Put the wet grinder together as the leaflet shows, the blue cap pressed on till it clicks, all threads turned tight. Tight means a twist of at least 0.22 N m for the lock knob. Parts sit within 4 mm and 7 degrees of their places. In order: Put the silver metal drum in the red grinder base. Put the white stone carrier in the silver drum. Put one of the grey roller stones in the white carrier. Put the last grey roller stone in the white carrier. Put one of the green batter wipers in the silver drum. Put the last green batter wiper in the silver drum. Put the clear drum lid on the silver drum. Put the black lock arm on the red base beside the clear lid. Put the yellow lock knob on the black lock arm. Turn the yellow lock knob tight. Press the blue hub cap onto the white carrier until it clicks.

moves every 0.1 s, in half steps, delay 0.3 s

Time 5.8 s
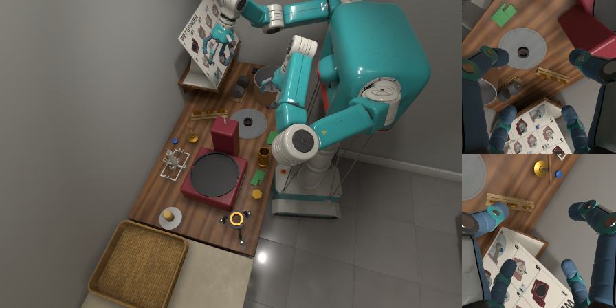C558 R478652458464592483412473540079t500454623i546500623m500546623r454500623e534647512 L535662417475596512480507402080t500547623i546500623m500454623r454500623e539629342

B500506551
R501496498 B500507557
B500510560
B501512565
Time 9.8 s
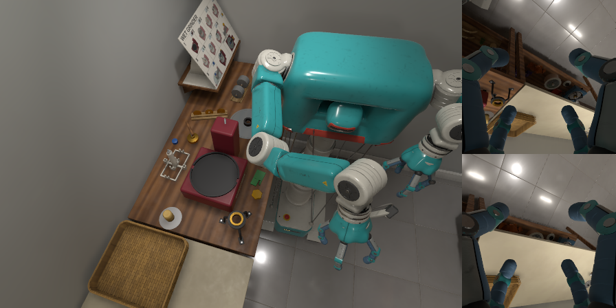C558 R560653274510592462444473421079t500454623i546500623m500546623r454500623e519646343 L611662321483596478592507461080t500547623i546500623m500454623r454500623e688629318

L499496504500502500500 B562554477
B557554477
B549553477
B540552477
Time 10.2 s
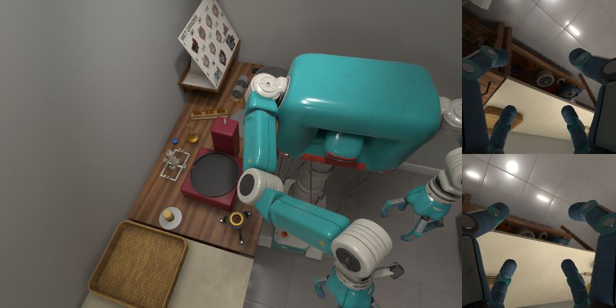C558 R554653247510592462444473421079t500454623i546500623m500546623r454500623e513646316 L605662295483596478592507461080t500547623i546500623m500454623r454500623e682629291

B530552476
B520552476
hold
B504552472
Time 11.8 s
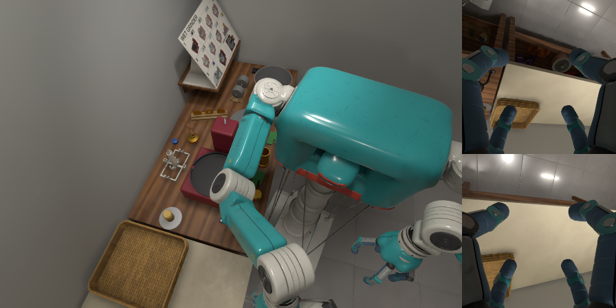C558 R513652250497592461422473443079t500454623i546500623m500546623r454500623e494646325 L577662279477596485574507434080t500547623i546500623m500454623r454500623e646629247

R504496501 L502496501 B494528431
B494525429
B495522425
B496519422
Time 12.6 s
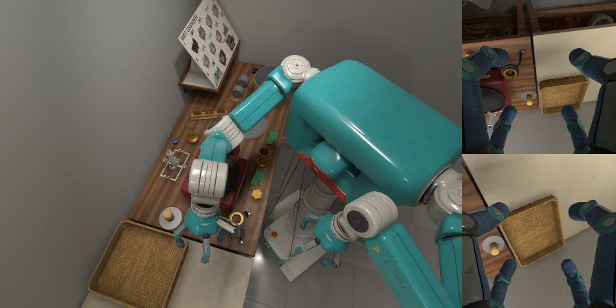C558 R473652296480592466405473484079t500454623i546500623m500546623r454500623e490647371 L543661292473596497537507407080t500547623i546500623m500454623r454500623e591629233

B499505424
R500498500 B500502426
B501499433
R500498500 B501497436
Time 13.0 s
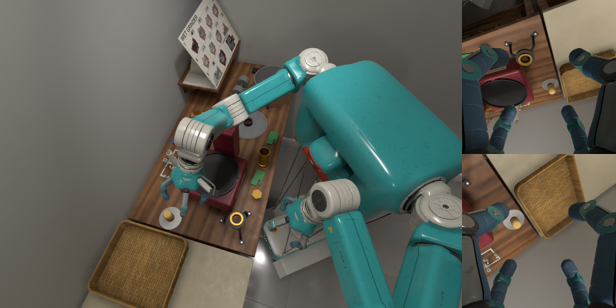C558 R462652324472592472404473507079t500454623i546500623m500546623r454500623e495647393 L529662305473596503514507401080t500547623i546500623m500454623r454500623e561629235

B501495439
B502493446
B502490454
B501489462
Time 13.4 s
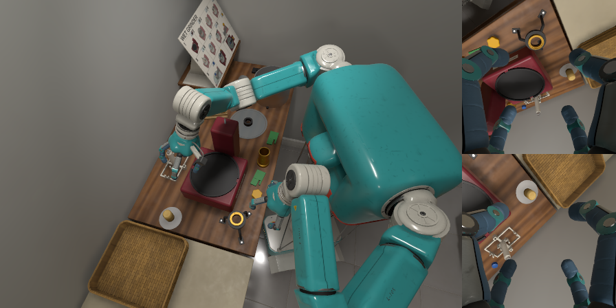C558 R457652348468592478407473525079t500454623i546500623m500546623r454500623e503647410 L519662316474596508495507400080t500547623i546500623m500454623r454500623e537629242

R501498498 B501487469
B501486476
L502498501 B499484487
R501498496 L501498496 B498483494
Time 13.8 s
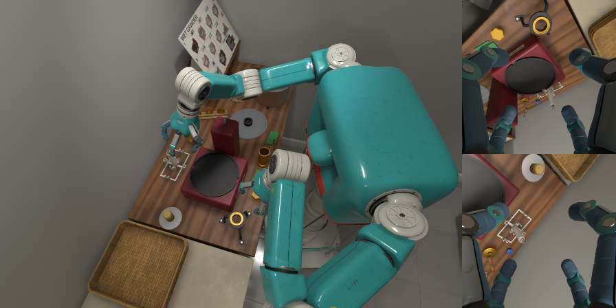C558 R455652365465592482411473537079t500454623i546500623m500546623r454500623e509647420 L512662325475596512482507402080t500547623i546500623m500454623r454500623e521629250

hold
L506496502
hold
hold
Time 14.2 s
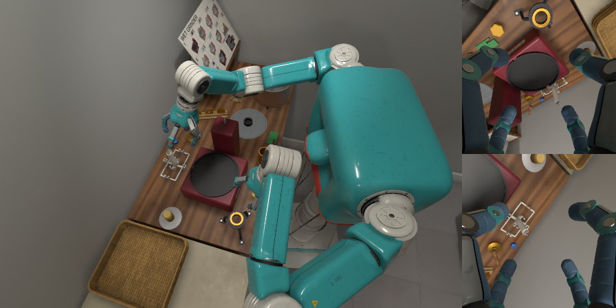C558 R454652368464592483412473540079t500454623i546500623m500546623r454500623e510647422 L510662327475596512479507403080t500547623i546500623m500454623r454500623e517629251

L501498498
hold
R504496501
hold
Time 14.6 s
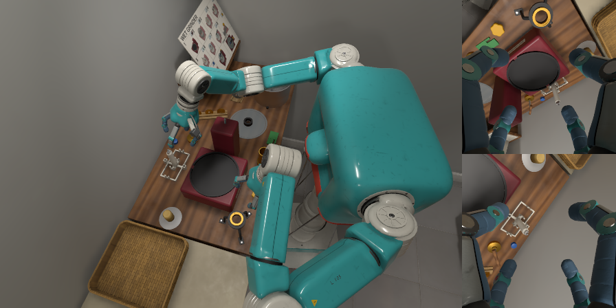C558 R453653368465592483412473540079t500454623i546500623m500546623r454500623e509647422 L510662327475596512479507402080t500547623i546500623m500454623r454500623e517629251

hold
hold
R515506526498504499500t500506500i494500500m500494500r506500500e499514535 B500500500
R528518556496506499500t500512500i488500500m500488500r512500500e499528573
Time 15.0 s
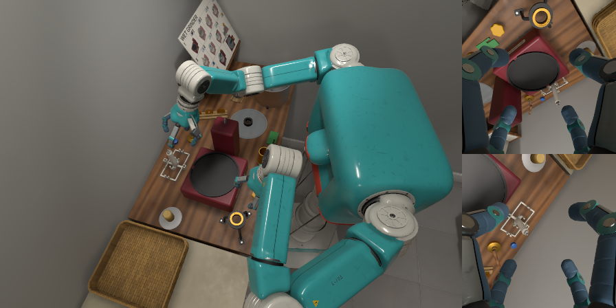C558 R454652368465592483412473540079t500454623i546500623m500546623r454500623e509647422 L510662327475596512479507402080t500547623i546500623m500454623r454500623e517629251

R533528578492508498500t500512500i488500500m500488500r512500500e502530602
R545528586492510498500t500512500i488500500m500488500r512500500e512526618 L505496504
R552528591492512498500t500513500i488500500m500488500r513500500e521518623 L508494502
R547532589493512496500t500512500i487500500m500488500r513500500e531508624
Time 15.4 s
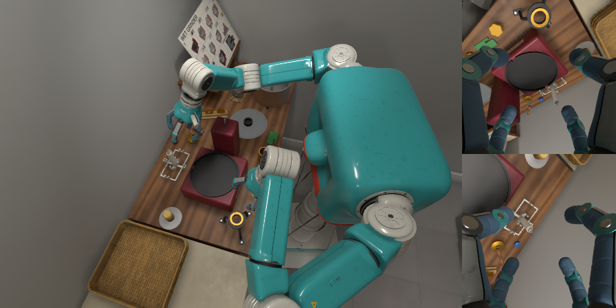C558 R457657378465592482413475544061t500463623i537500623m500537623r462500624e508651435 L509662327476596512480507402080t500547623i546500623m500454623r454500623e517629251

R543536588491512495500t500510497i486500496m500486496r514500496e542500623
R545532586490510497500t500503500i497500500m500497500r503500500e552492618
R552532586492510498500t500508497i490500496m500490496r511500496e561496610
R551530582493512496500t500516493i478500489m500478489r522500489e563510590 L507496498
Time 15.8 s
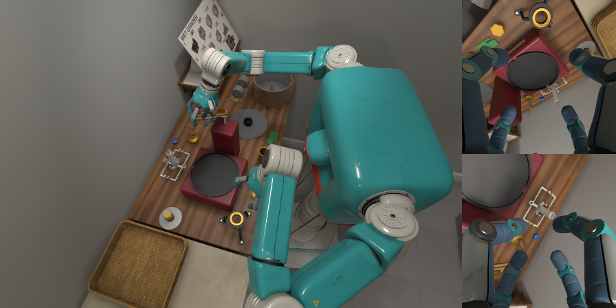C558 R469665400465591479418481554030t500479622i521500622m500522622r479500622e516653462 L510662327476596512479507402080t500547623i546500623m500454623r454500623e517629251

R547534581491512495500t500503499i496500499m500496499r504500499 L503498497
R545534580493512496500t500493503i508500504m500508504r492500504
R548534583493514496500
R552534584493516496500
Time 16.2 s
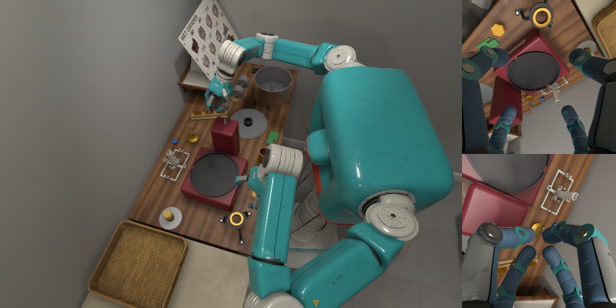C558 R479672416465591477422486561006t500489618i508500617m500509617r492500617e531655484 L511661327475596512479507403080t500547623i546500623m500454623r454500623e517629251

R553534583495516496500m500503501
R552534580495514496500e599512551
R552534580495514496500e605508545
R554536579496516494500
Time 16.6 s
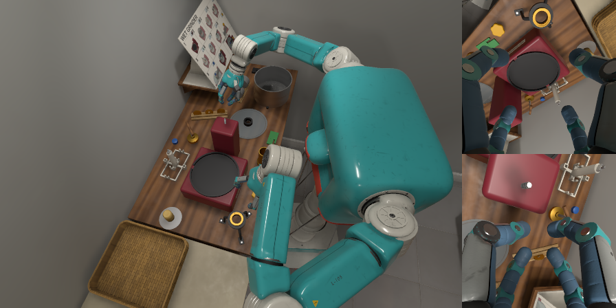C558 R490680435465591476430491570030t500479623i521500623m500521623r479500623e551658499 L511662327475596512479507402080t500547623i546500623m500454623r454500623e517629251

R556536579496518494500
R557536578496518492500
R557536578499516491500
R557538578501518492500e593502505
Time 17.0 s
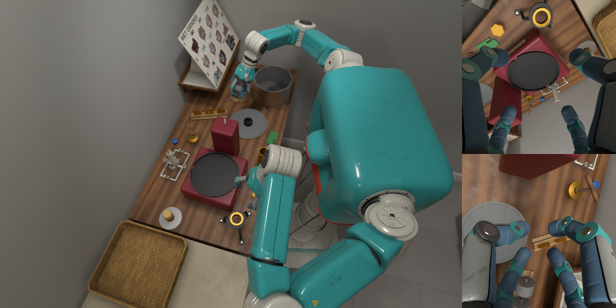C558 R501688452465591477438496579030t500478623i522500623m500521623r479500623e574658508 L511662327475596512479507402080t500547623i546500623m500454623r454500623e517629251

R559540578501520490500e589510500
R561540577504520489500e582510495
R559538576506518489500
R557536576506518487500
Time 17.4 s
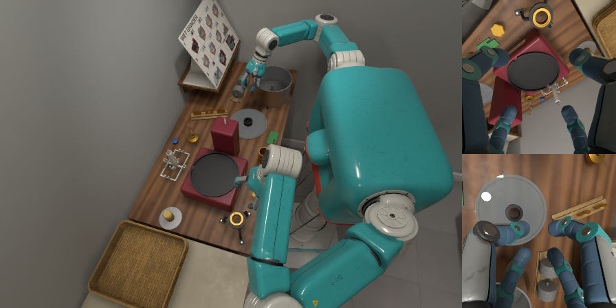C558 R513696469468593481449501586030t500478623i522500623m500521623r479500623e595657510 L511662327475596512479507402080t500547623i546500623m500454623r454500623e517629251

R557536576509520486500
R557538576511520487500
R557538576513520485500
R558536574513520485500
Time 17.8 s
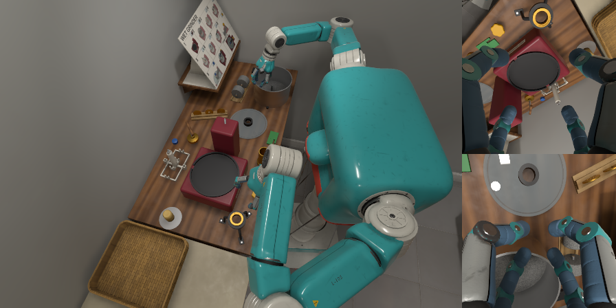C558 R526705486475596489462500593030t500478623i522500623m500521623r479500623e610659507 L511662327475596512479507402080t500547623i546500623m500454623r454500623e517629251

R556534573516518484500
R552534572516518484500
R543528560515516486500
R534522545512512489500
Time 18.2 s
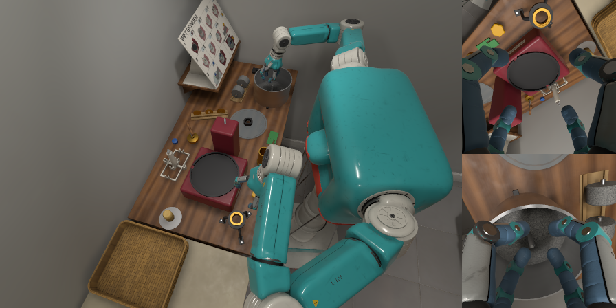C558 R539713502485599502476494597030t500478623i522500623m500522623r479500623e619659505 L511662327475596512479507402080t500547623i546500623m500454623r454500623e517629251

R520510523508506494500
hold
R500498500
hold
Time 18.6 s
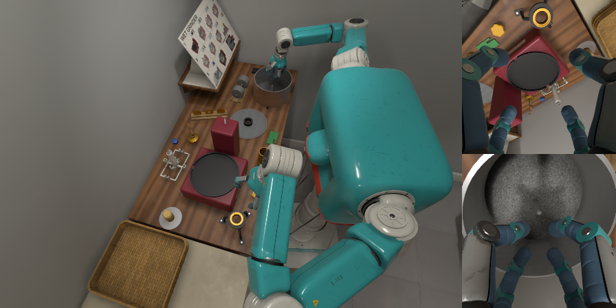C558 R546718513493599512484487598030t500478623i522500623m500521623r479500623e622658504 L511662327475596512479507402080t500547623i546500623m500454623r454500623e517629251

R500502500
R499520504496500499500
R496544507493500496500
R493560508491500495500
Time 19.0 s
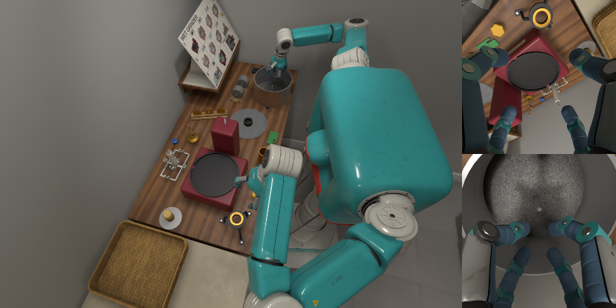C558 R546719513493599512484487598030t500478623i522500623m500521623r479500623e622658504 L511662327475596512479507402080t500547623i546500623m500454623r454500623e517629251

R492564510493500496500
R495560509493500496500
R498554508493500496500
R498546506
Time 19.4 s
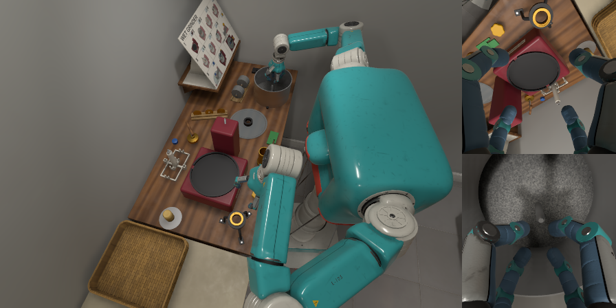C558 R545733515497600506483494598030t500478623i522500623m500521623r479500623e617663504 L511662327475596512479507402080t500547623i546500623m500454623r454500623e517629251

R499538504
R499532502
R500526500
R501516498
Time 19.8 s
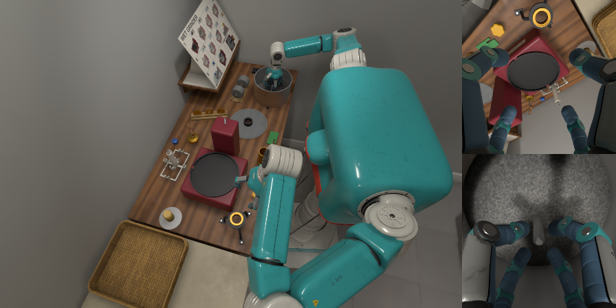C558 R545742516499600503484497599030t500478623i522500623m500521623r479500623e614669503 L511662327475596512479507402080t500547623i546500623m500454623r454500623e517629251

R500502500
hold
hold
hold
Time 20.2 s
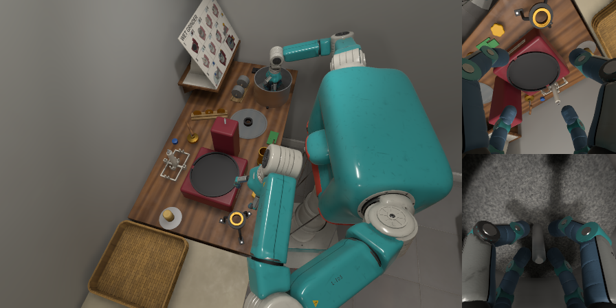C558 R544746516499600503483497599030t500478623i522500623m500521623r479500623e613671503 L511662327475596512479507402080t500547623i546500623m500454623r454500623e517629251

hold
R500498500
hold
R500498500
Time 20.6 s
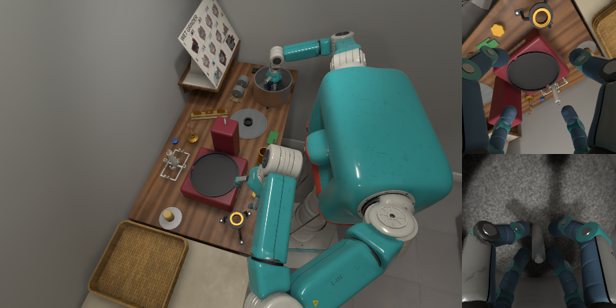C558 R544746516499600503483496599030t500478623i522500623m500521623r479500623e613671503 L511662327475596512479507402080t500547623i546500623m500454623r454500623e517629251

hold
hold
Rt500504500i496500500m500496500r505500500
Rt500505500i495500500m500495500
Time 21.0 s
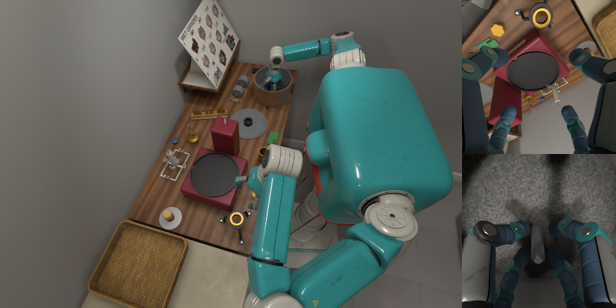C558 R544746516499600503483496599030t500478623i522500623m500521623r479500623e613671503 L511662327475596512479507402080t500547623i546500623m500454623r454500623e517629251

Rt500505500i495500500r506500500
Rt500505500i495500500m500495500r506500500
Rt500505500i495500500m500495500r506500500
Rt500505500i494500500m500495500r506500500
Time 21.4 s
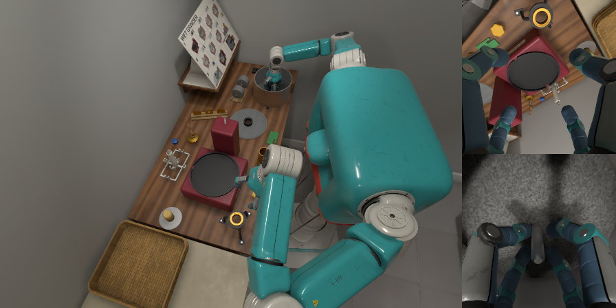C558 R544746516499600503483496599022t500483623i518500623m500518623r483500623e613671503 L511662327475596512479507402080t500547623i546500623m500454623r454500623e517629251

Rt500505500i494500500m500495500r506500500
R500498500500502500500t500500499i494500500m500495500r502500500
Rt500499500i494500500m500495500r501500499
Ri499500499m500494499
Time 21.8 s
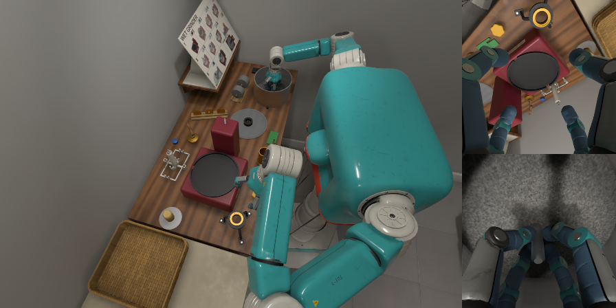C558 R544746516499600503483496599012t500487624i512500624m500513623r488500624e613671503 L511662327475596512479507402080t500547623i546500623m500454623r454500623e517629251

Rt500502499i496500498m500498499r505500498
Rt500515491i478500485m500480486r524500485
Rt500527480i463500467m500465468r539500467
Rt500532472i458500451m500459453r544500451
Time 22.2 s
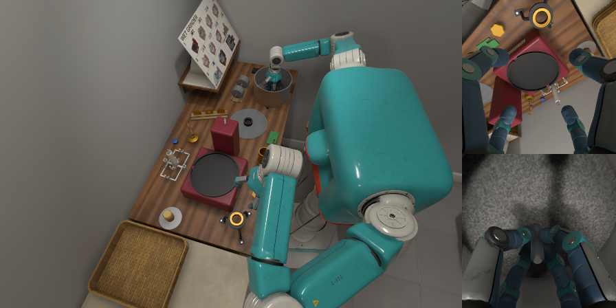C558 R544746516499600503484496599010t500486624i510500624m500509624r487500624e613671503 L511662327475596512479507402080t500547623i546500623m500454623r454500623e517629251

Ri459500453m500461455r543500452
Ri460500454m500462456
R503492499t500531473i460500455m500462457
R503490499
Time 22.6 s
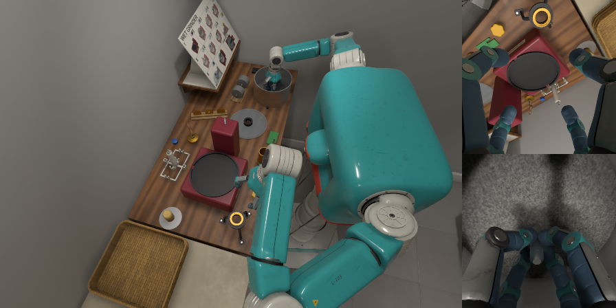C558 R544746516499600503484496599005t500489622i507500622m500507622r490500623e613672503 L510662327475596512479507402080t500547623i546500623m500454623r454500623e517629251

R503486499
R503484499
R501480498
R498474499
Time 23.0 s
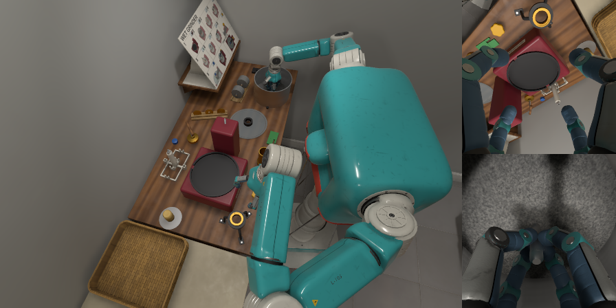C558 R544746516499600503484497599005t500489622i507500622m500507622r490500623e613671503 L510662327475596512479507402080t500547623i546500623m500454623r454500623e517629251

R498456499e501472509
R497438497500498500500
R489412490500496500500
R478406482500494500500
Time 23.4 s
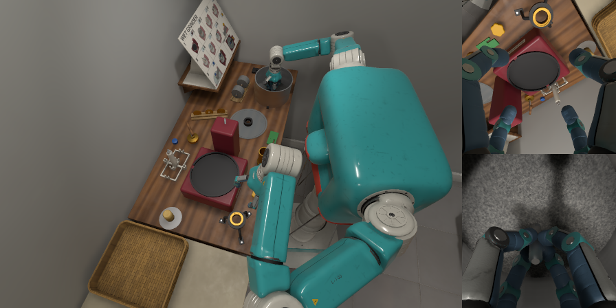C558 R544744516499600503484497599005t500488622i507500622m500506622r490500623e614669503 L510662328475596512479507402080t500547623i546500623m500454623r454500623e517629251

R464406474499492502500
R459414465500492500500
R456416462500492500500
R457420458500490500500
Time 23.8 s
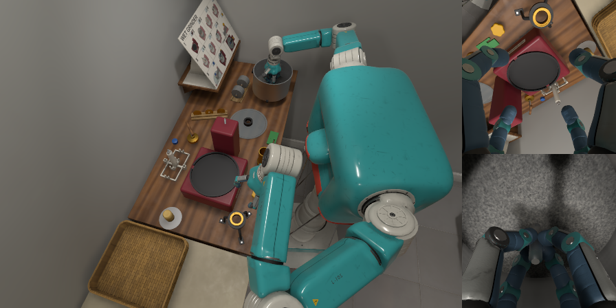C558 R540728513499600503480497598005t500488622i507500622m500506622r490500623e611661506 L511662328475596512479507402080t500547623i546500623m500454623r454500623e517629251

R456422454500490500500
R455424452500488500500
R455426450500488500500
R454428447499486502500
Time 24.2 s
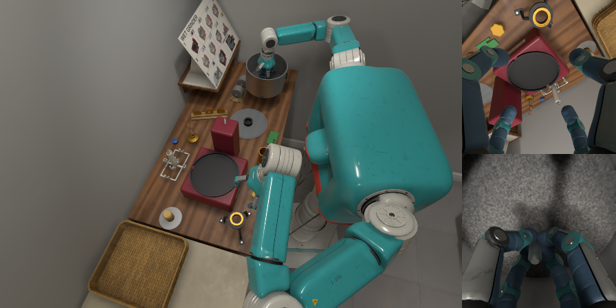C558 R530713504499600503473497596005t500488622i507500622m500506622r490500623e602656509 L510662328475596512479507402080t500547623i546500623m500454623r454500623e517629251

R457430444499486502500
R457430444500486500500
R458430442500484500500
R457432438499482502500e432488495
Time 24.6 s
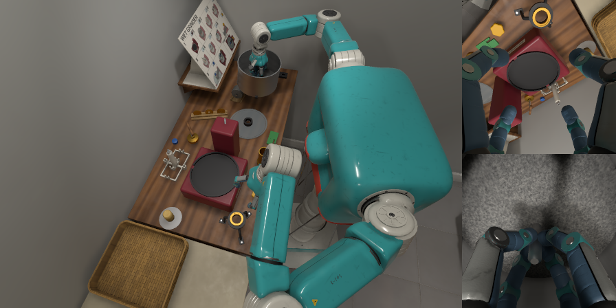C558 R519701493498600503464497593005t500488622i507500622m500506622r490500623e590651511 L510662328475596512479507402080t500547623i546500623m500454623r454500623e517629251

R458434436497482501500e429484492
R458434436498482499500e428472489 L503496497
R459434434499482502500e425464484
R460436430499482502500e428474481 Le500502500
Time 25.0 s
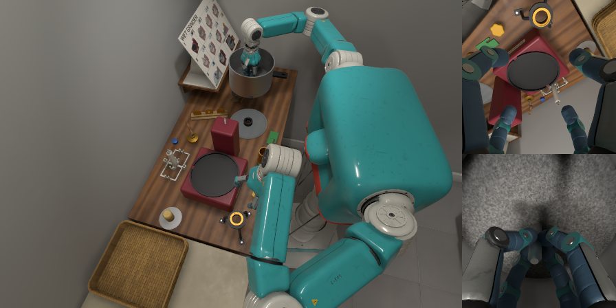C558 R509688479499600502451498587005t500488622i507500622m500506622r490500623e575648509 L510662327475596512479507402080t500547623i546500623m500454623r454500623e517629251

R462438429499480502500e427468478
R463440427499480502500e427462474
R465440427499480502500e432462469 Le501498498
R465442426499480502500e435462466
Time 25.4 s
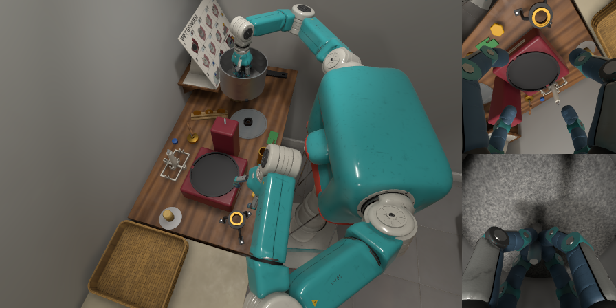C558 R501680466499600502440498580005t500488622i507500622m500506622r490500623e559642505 L510662327475596512479507402080t500547623i546500623m500454623r454500623e517630251

R466446424499480502500e437466462
R467446422499478502500e435466455
R469448420499478502500e440462453
R472452419499478502500e445460450
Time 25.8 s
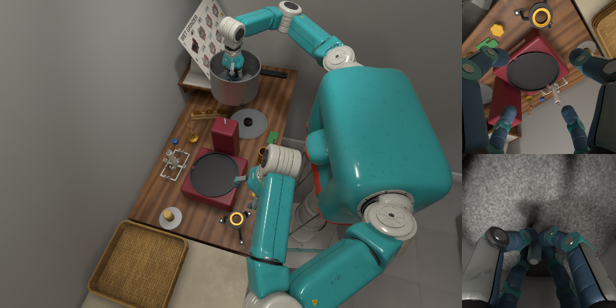C558 R491670449499600501427498569005t500488622i507500622m500506622r490500623e545635498 L510662327475596512479507402080t500547623i546500623m500454623r454500623e517629251

R472454417499478502500e445466444
R472458417499478502500e448466441
R475462416499480502500e453464438
R476464414499480502500e454474434
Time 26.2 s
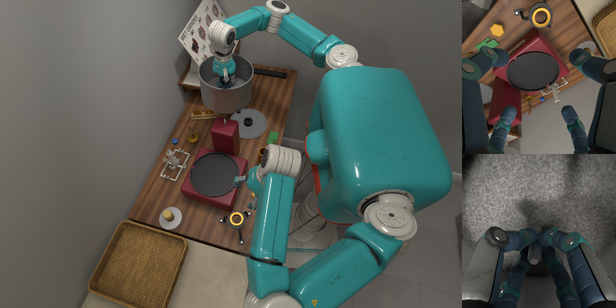C558 R485664433498600501418498557005t500488622i507500622m500506622r489500623e532628486 L510662327475596512479507402080t500547623i546500623m500454623r454500623e517629251

R479468415499478502500e457486433
R479472415499478502500e460488430
R482478414499480502500e462490424
R483484410500480500500e468492424
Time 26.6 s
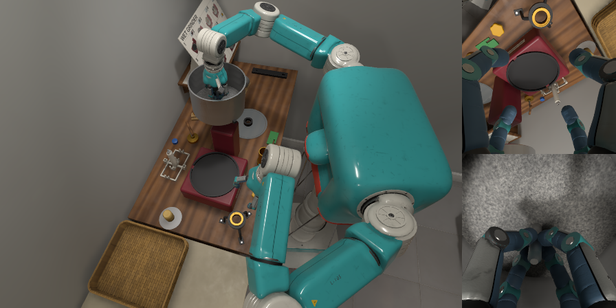C558 R478660413498600500409498542005t500488622i507500622m500506622r489500623e521624472 L510662327475596512479507402080t500547623i546500623m500454623r454500623e517629251

R487492412500480500500e471496423
R488498414499480502500e474502424
R489508417499480502500e480506426
R493520420501482503500e485508430
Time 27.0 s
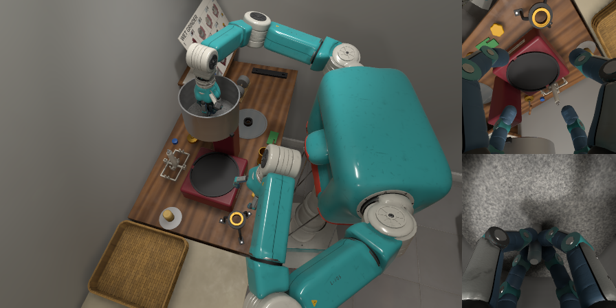C558 R474660396498600500404498529005t500488622i507500622m500506622r489500623e514623456 L510662327475596512479507402080t500547623i546500623m500454623r454500623e517629251

R497534425499482502500e487516437
R500544437499482502500e490528448
R502558454500482500500e492532460
R504566468500484500500e497536478
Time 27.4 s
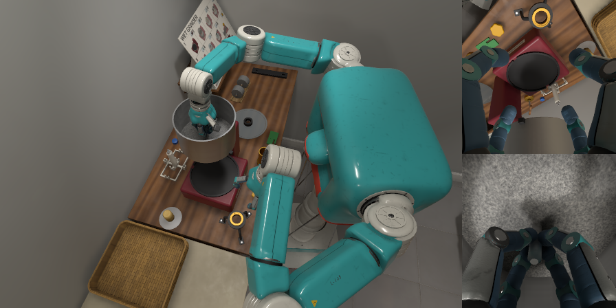C558 R471669377497600499401497513005t500488622i507500622m500506622r490500623e510626440 L510662327475596512479507402080t500547623i546500623m500454623r454500623e517629251

R505572485500486500500e498542493
R507572498499486502500e499542504
R509574511499486502500e500554513
R509570518500486500500e503556516
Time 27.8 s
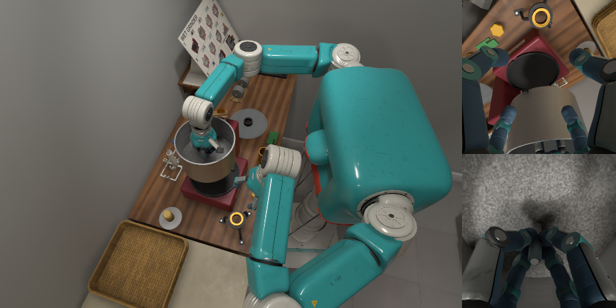C558 R471687371497600499400497502005t500488622i507500622m500506622r489500623e508635434 L510662327475596512479507402080t500547623i546500623m500454623r454500623e517629251

R505564523500488500500e505544518
R506554521499490502500e504528520
R506526515e501514511
Re499502502
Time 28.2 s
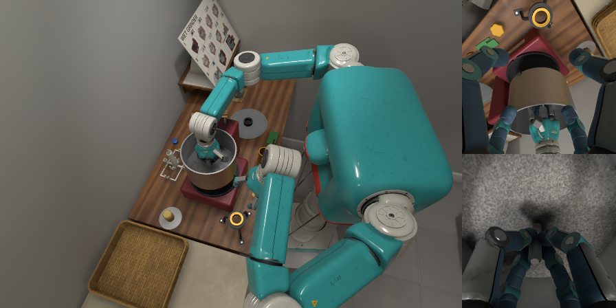C558 R471706375497600499400497492005t500488622i507500622m500506622r490500623e509647438 L510662327476596512479507402080t500547623i546500623m500454623r454500623e517629251

R504482499500500500500
hold
R504488499
R503506503
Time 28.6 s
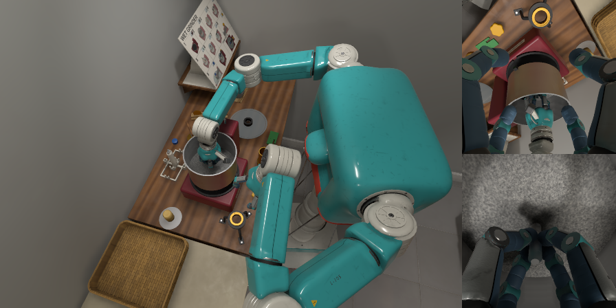C558 R472709376497600498401497490005t500488622i507500622m500506622r489500623e510650440 L510662327475596512479507402080t500547623i546500623m500454623r454500623e517629251

R503522503500498500500
R504514501
hold
hold
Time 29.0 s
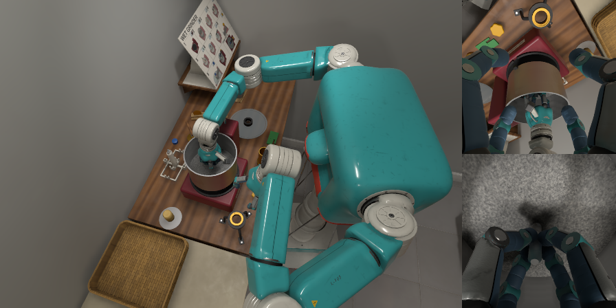C558 R472713377497600499401497490005t500488622i507500622m500506622r489500623e510652440 L510662327475596512479507402080t500547623i546500623m500454623r454500623e517629251

hold
hold
hold
R506484500
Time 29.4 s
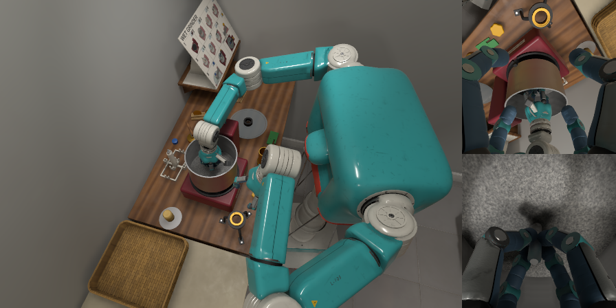C558 R472714377497600498401497489005t500488622i507500622m500506622r489500623e510653439 L510662327475596512479507402080t500547623i546500623m500454623r454500623e517629251

R506482500
hold
hold
hold
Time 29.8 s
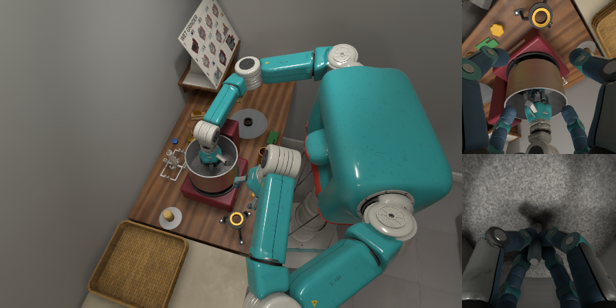C558 R472714377497600498401497489005t500488622i507500622m500506622r489500623e510653440 L510662327476596512479507402080t500547623i546500623m500454623r454500623e517629251

R503496499
R502508501e499504496
R504514501e501506498
R503508499e501508496
